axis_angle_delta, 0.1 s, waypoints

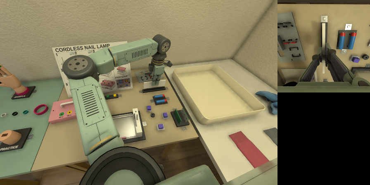R 676 -281 74, 0 0 -100, -99 13 0, 6. Base. Camera 230 -25 545, 63 -21 -75, -31 -95 0

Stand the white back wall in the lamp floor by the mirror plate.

position: -2.3 4.3 2.4; rotation: 0.79 0.52 -0.32 0.5; gripper: 0.0
base: 0.0 0.1 0.0
